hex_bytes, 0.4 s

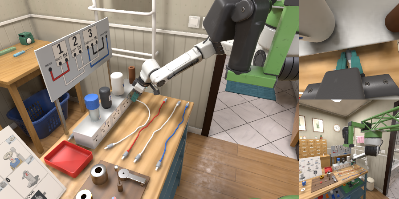R -85 667 947, -41 90 16, 37 0 93, 14. Base. Camera 712, 0 58 81, 100 0 0

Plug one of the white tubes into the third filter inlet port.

800800800800800800FFF804800802
